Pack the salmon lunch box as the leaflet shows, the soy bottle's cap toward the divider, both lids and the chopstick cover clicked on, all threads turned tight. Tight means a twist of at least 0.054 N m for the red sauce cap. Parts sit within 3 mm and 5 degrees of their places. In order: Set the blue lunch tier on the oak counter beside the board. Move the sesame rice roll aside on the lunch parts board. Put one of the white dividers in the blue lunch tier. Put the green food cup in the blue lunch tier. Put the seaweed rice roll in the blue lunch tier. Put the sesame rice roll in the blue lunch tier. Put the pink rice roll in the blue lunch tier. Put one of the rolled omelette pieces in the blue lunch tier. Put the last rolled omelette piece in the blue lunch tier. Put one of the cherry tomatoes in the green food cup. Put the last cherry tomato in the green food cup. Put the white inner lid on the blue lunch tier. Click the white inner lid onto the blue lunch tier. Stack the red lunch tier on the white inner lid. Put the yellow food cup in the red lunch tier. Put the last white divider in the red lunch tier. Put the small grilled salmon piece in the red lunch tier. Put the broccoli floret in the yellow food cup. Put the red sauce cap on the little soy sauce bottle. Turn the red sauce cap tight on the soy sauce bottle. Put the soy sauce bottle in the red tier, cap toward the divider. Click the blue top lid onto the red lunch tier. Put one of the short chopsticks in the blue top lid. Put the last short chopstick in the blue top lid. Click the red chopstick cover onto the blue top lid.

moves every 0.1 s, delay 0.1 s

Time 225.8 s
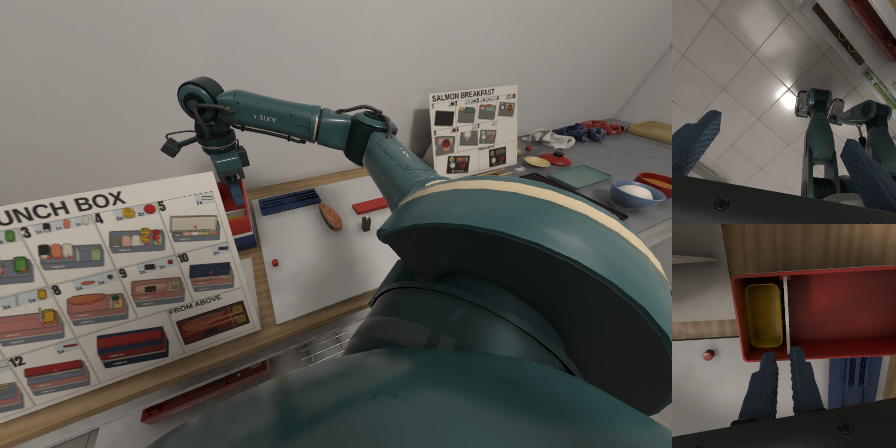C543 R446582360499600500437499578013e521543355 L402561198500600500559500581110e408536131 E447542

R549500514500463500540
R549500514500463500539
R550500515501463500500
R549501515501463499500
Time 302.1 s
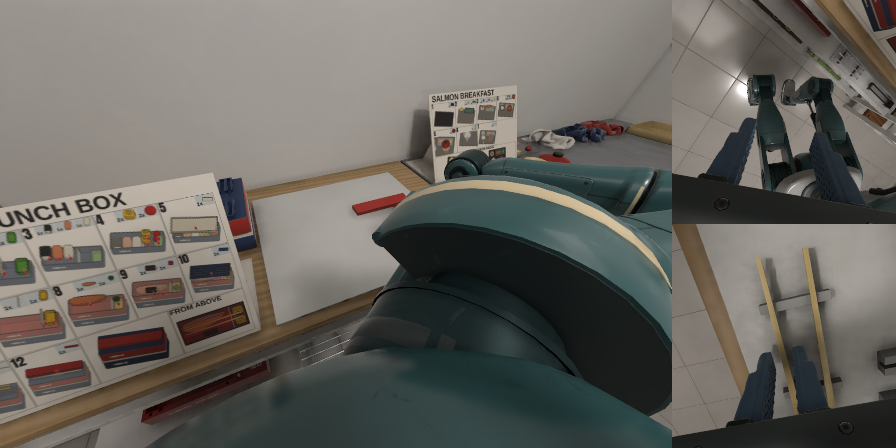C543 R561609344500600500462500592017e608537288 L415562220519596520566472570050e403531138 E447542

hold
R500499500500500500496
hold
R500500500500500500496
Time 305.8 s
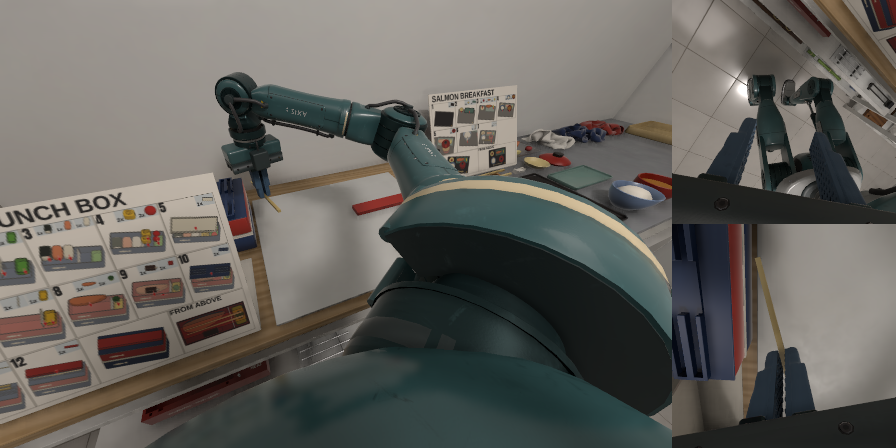C543 R450581365501600500583500556005e520541355 L415561220519596520566472570050e403531138 E447542

R455501510501516501500
R464510508501513501500
R480510505501507500500
hold
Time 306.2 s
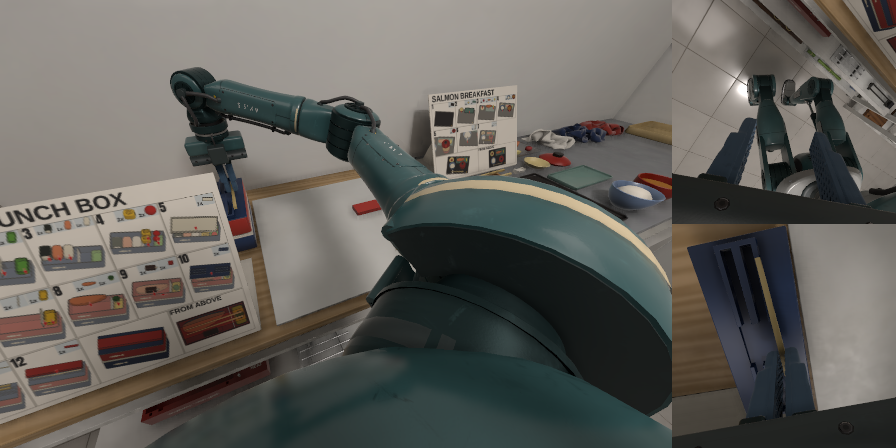C543 R433582368500600500593500537005e504540351 L415562220519596520566472570050e403531138 E447542

R500500501500500501500
hold
R500501500
R500505500
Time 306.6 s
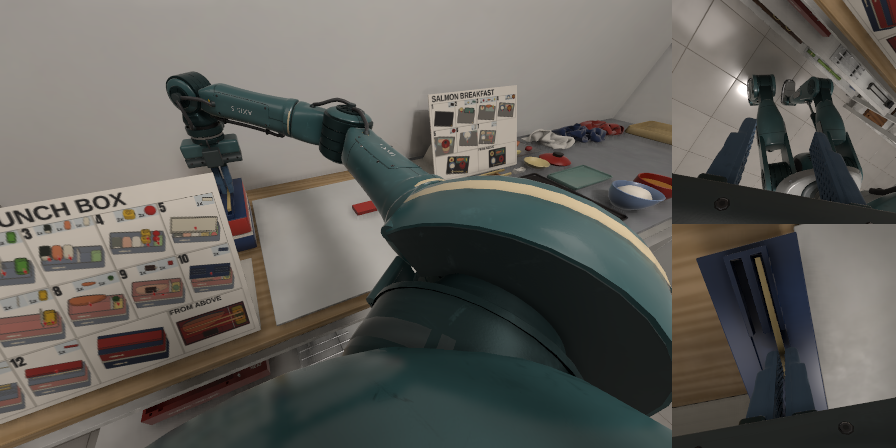C543 R432583368500600500593500537005e504540351 L415561220519596520566472570050e403531138 E447542

R500508499
R500509499
R500508500
hold
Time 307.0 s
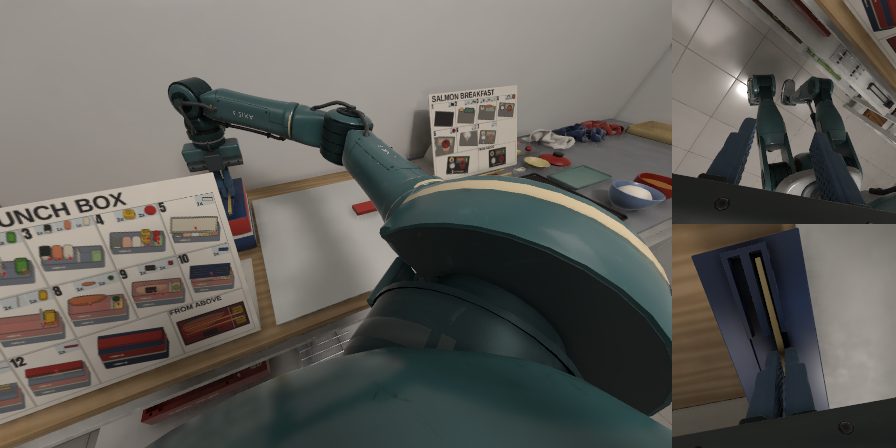C543 R432586368500600500593500537005e505542351 L415562220519596520566472570050e403531138 E447542

R500502500500499500514
R500501500500499500508
R500500500500500500500
hold
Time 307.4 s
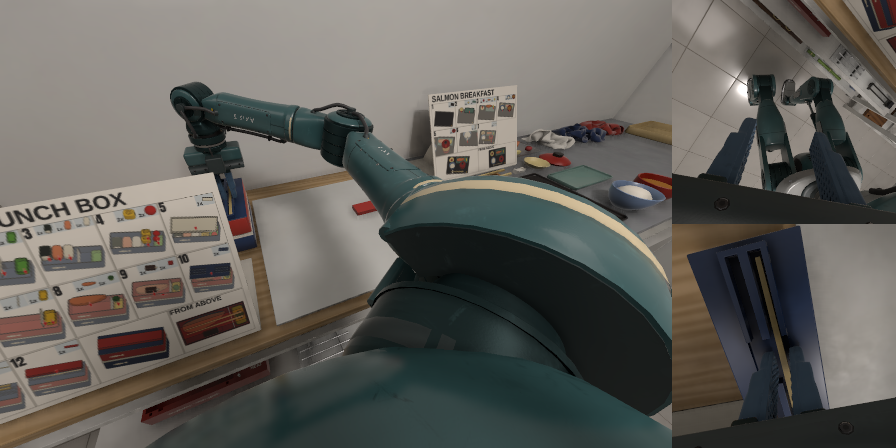C543 R432587368500600500593500537013e505542351 L415562220519596520566472570050e403531138 E447542

hold
R500500500
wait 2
R500493500
R503486500500501500500
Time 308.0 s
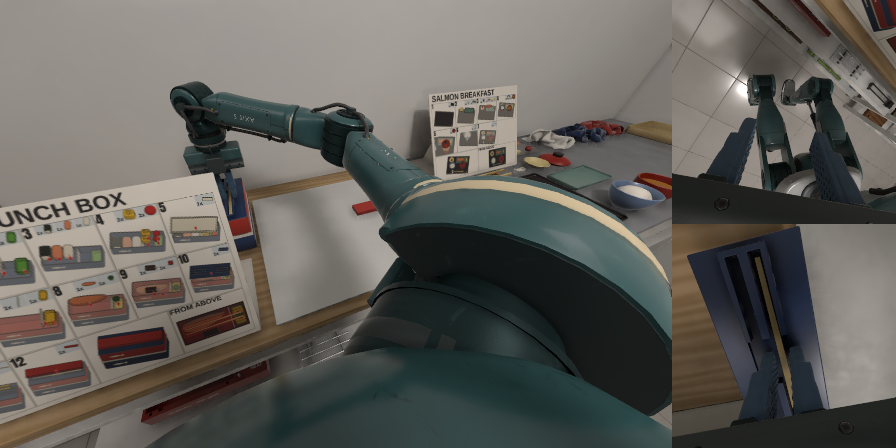C543 R432586368500600500593500537013e505542351 L415561220519596520566472570050e403531138 E447542

R518485498500506500500
R536491496500512500500
R548498496500516500500
R553505496499517500505
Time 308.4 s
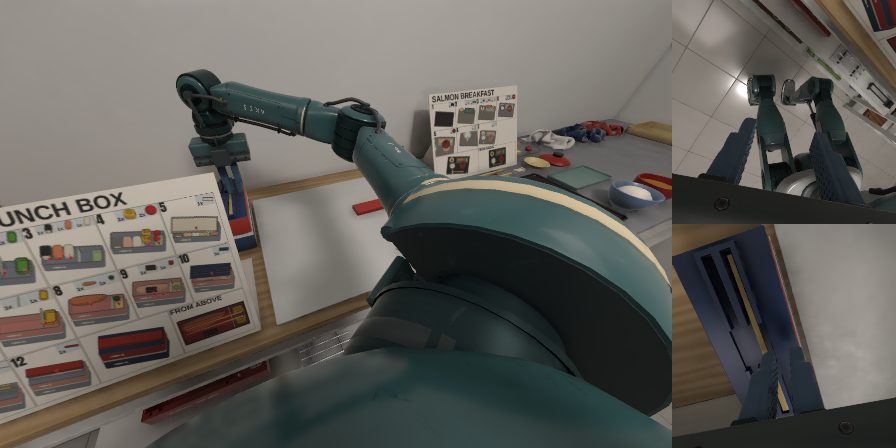C543 R442581367499600500597501526013e518541355 L415561220520596520566472570050e403531138 E447542

R554508495499518499500
R555508494499518499500
R555507494500518499500
R555507494500518500500
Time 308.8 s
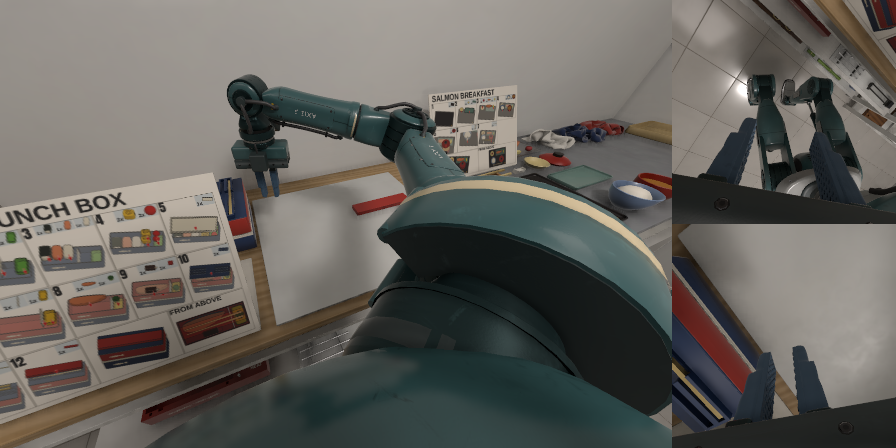C543 R466584365499600500600501499018e542543355 L415562220520596520566472570050e403531138 E447542

R554508495499518500500
R554508495499518499500
R555507495499518499500
R555507494499518499500
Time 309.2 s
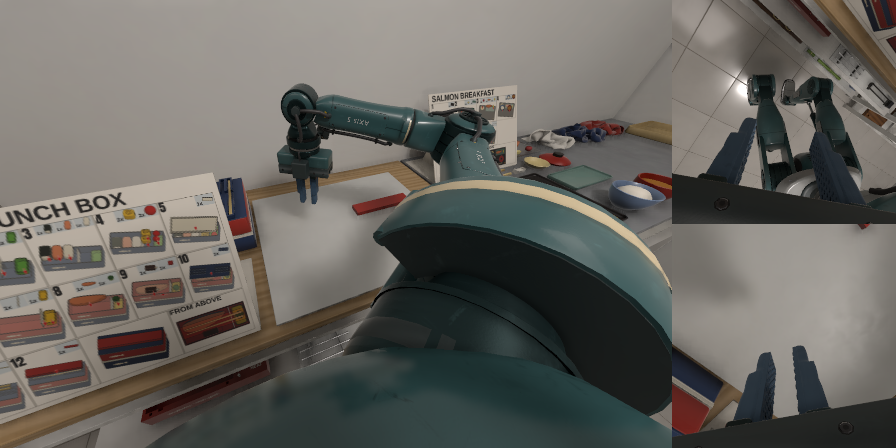C543 R489587363500600500596500473018e566543347 L415562220520596520566472570050e403531138 E447542

R554507494500518500500
R553507495500518500500
R554507495499518499500e542496464
R554508495499518499500e538498461
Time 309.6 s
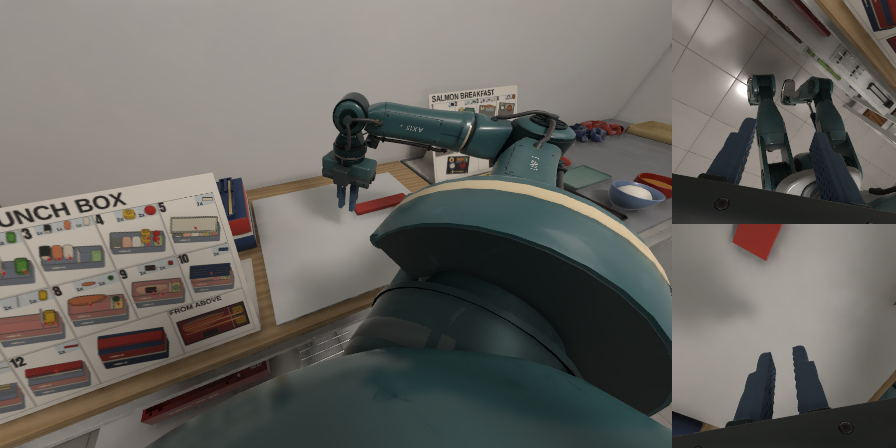C543 R513590361499600500585501447018e586540333 L415561220520596520566472570050e403531138 E447542

R553508495500518500500e534497458
R553507494500518500500e530494456
R554507494500518499500e527496455
R554507495500518499500
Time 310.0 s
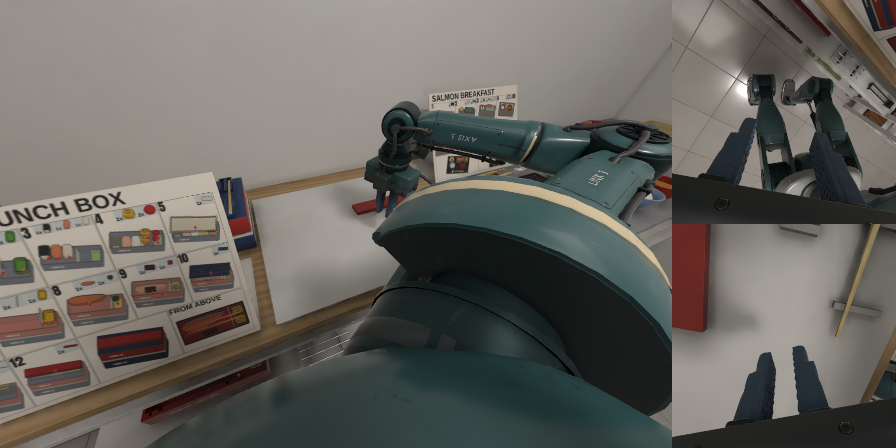C543 R536593359500600500568500426018e600538313 L415561220520596520566472570050e403530138 E447542

R553507495500518500500
R553508495499517500500
R548514495500516500500e509501466
R540519496500513499500e507504473
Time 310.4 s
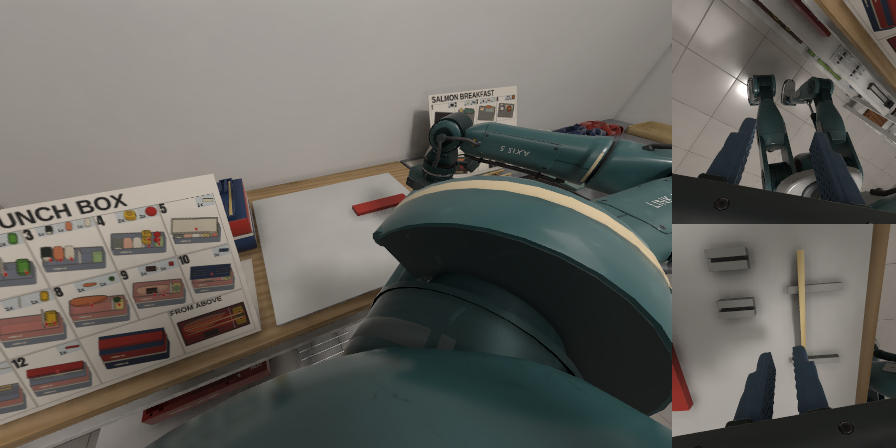C543 R559598357499600500546500411018e606538296 L415562220520596520566472570050e403531138 E447542

R523513498500507499500
R508504500
R500500500500501500500
hold
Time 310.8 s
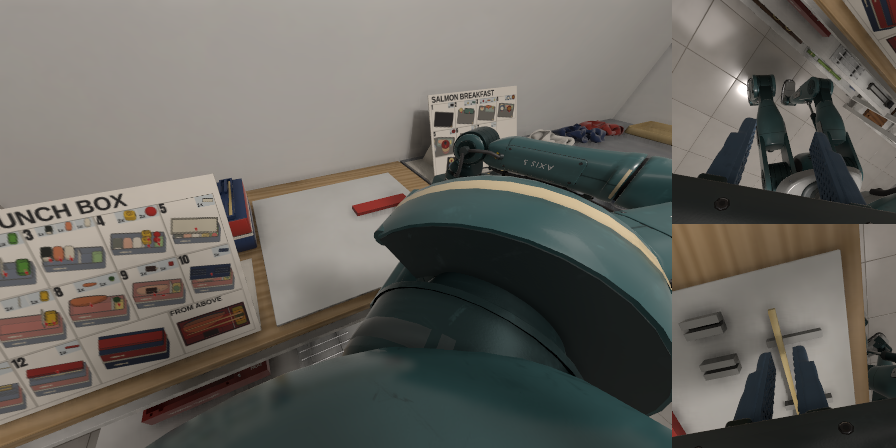C543 R568602356500600500537500407018e607538292 L415562220519596520566472570050e403531138 E447542

R500500500
hold
hold
R491504497
R482508494
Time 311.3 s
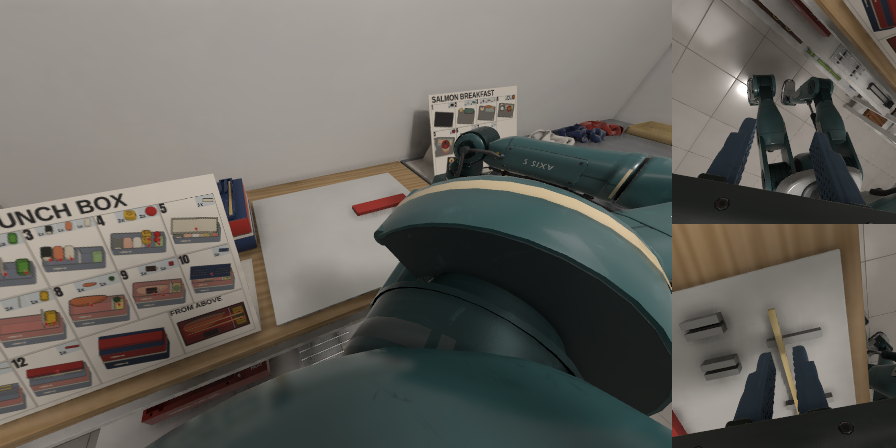C543 R566603355500600500537500407018e607538293 L415562220519596520566472570050e403531138 E447542

R478510493500499500500
R480510493
R487512496
R493513498
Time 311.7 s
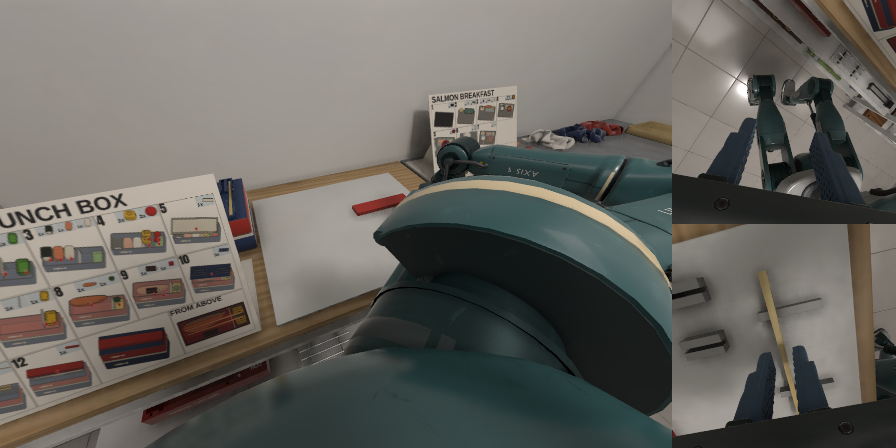C543 R558607353500600500537500407018e606538296 L415562220519596520566472570050e403531138 E447542

R497509499
hold
hold
R500500500500500500496
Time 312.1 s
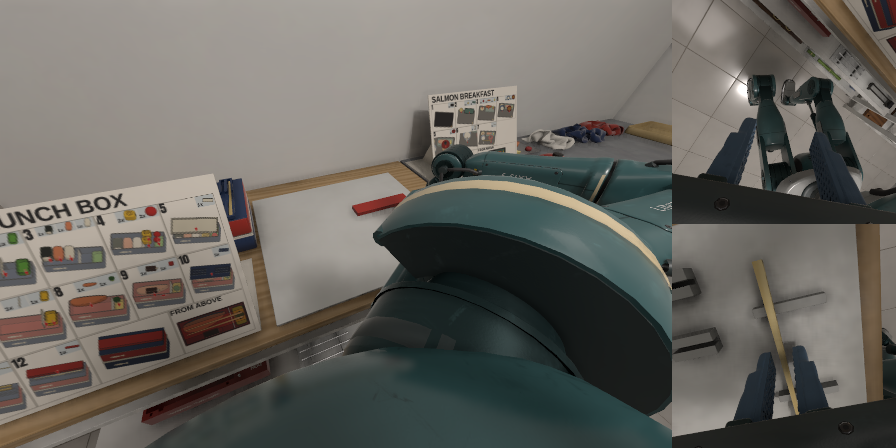C543 R557610352500600500538500407018e606538297 L415562220519596520566472570050e403531138 E447542

hold
R500500500500500500496
hold
R500500500500500500497
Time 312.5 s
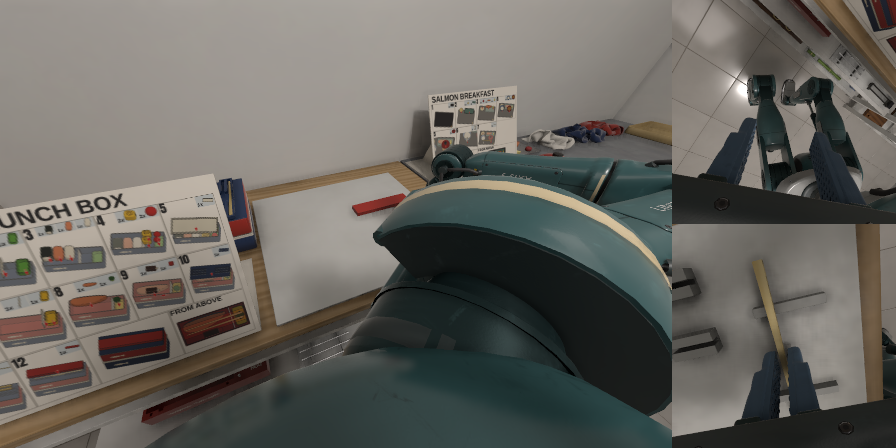C543 R557610352500600500538500407009e606538297 L415562220519596520566472570050e403531138 E447542

hold
hold
hold
R500500500500500500497
hold
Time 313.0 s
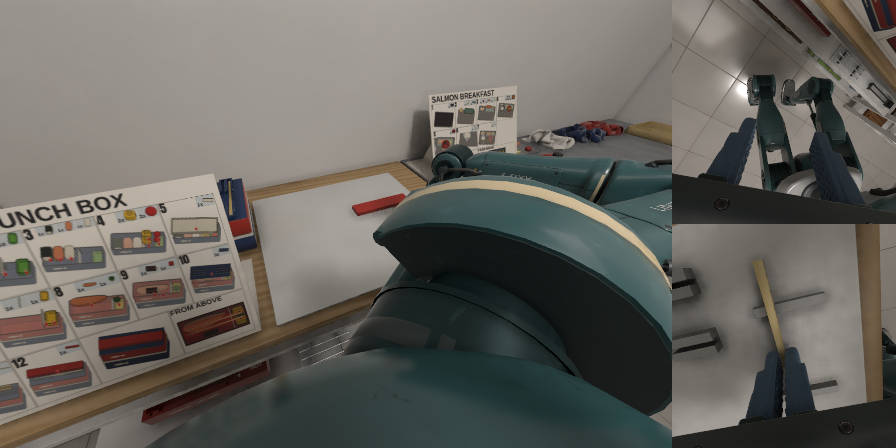C543 R557610352500600500538500407005e606538297 L415562220519596520566472570050e403531138 E447542

hold
R500494500500500500505e500503499
R500486500e500502498
R500470500e501497495
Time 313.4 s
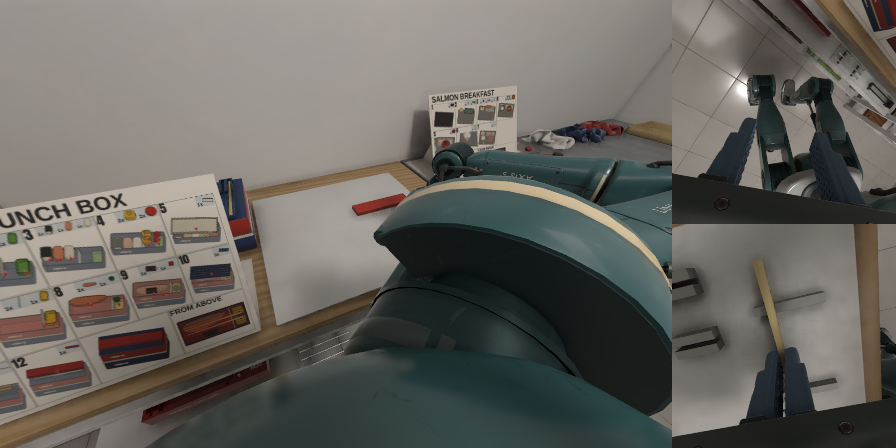C543 R557607352500600500537500407005e606539296 L415562220519596520566472570050e403531138 E447542

R499455500500498500500e500496497
R492450500500492500500e499496503
R484453502500483500500e495497516
R471466503499470499500e492499529
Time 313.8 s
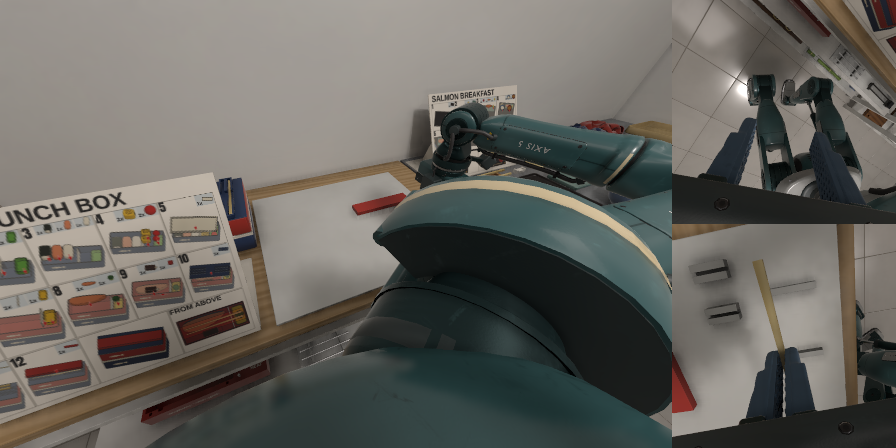C543 R554586353500600500549500413005e606537298 L415561220519596520566472570050e403531138 E447542

R460478505499458500500e487500539
R455490506500453500500e484503542
R455496506500452500500e480506543
R455499505500452500500
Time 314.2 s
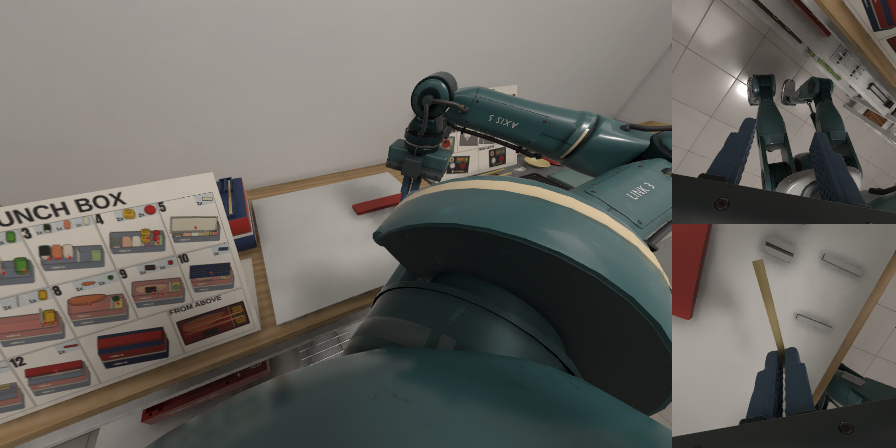C543 R536580355501600500592499462005e598538316 L415561220519596520566472570050e403531138 E447542

R454499505500453500500
R454499506500453501500
R455499506500452501500
R455499505500452501500
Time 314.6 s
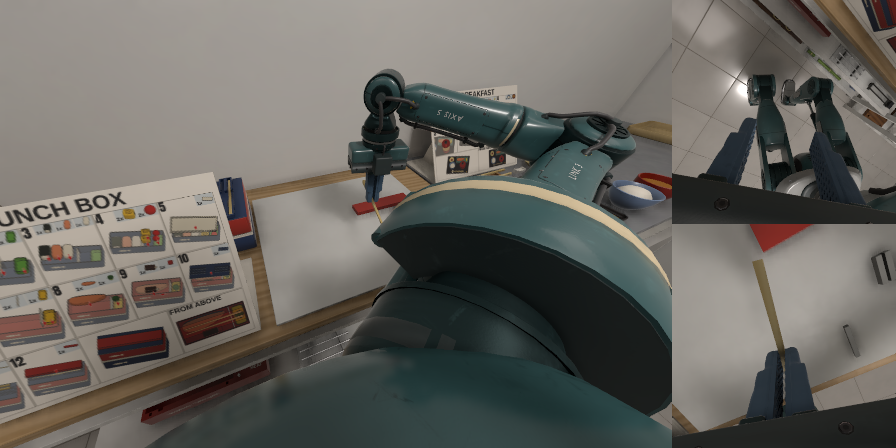C543 R516580357501600500595499532005e585539333 L415561220519596520566472570050e403531138 E447542

R455499505501453500500
R455499505501453500500
R455499505500452500500
R455499506500452501500e458504524
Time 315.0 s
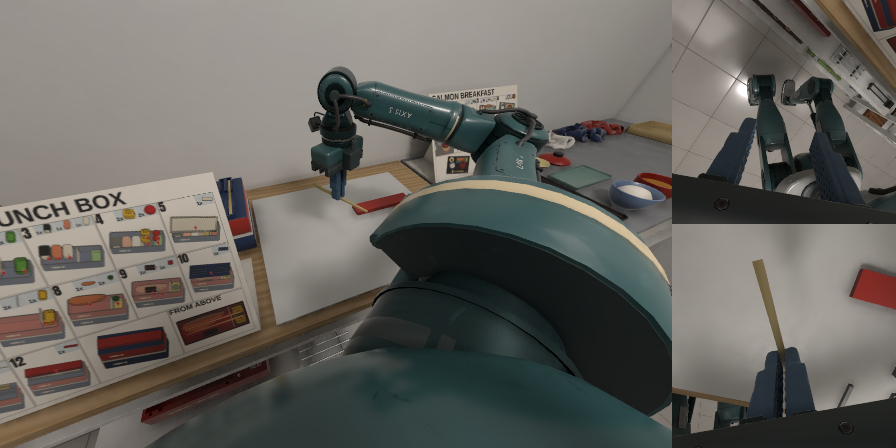C543 R496579359501600500550499586005e568542346 L415561220519596520566472570050e403531138 E447542

R455499506500452501500e459502520
R455499505500452501500e457501517
R455499505501452500500
R454498505501453501500
